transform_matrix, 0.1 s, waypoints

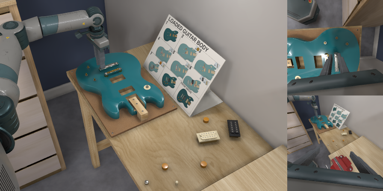R 551 -68 368, 14 73 -67, 98 -21 -3, 128. L 325 814 102, 0 0 -100, -55 84 0, 23. Base. Camera 491 -440 1101, 2 72 -70, 100 -4 -1
right matrix: 0.159 0.978 0.136 0.551 0.651 -0.207 0.730 -0.068 0.742 -0.027 -0.670 0.368; gripper: 0.128
left matrix: -0.836 -0.549 0.003 0.325 -0.549 0.836 0.001 0.814 -0.003 -0.001 -1.000 0.102; gripper: 0.023
base: 0.000 0.000 0.000

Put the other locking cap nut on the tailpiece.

right matrix: 0.158 0.978 0.137 0.551 0.650 -0.208 0.731 -0.069 0.743 -0.026 -0.668 0.368
left matrix: -0.763 -0.646 0.001 0.361 -0.646 0.763 0.004 0.705 -0.004 0.003 -1.000 0.119
base: -0.001 0.000 0.000
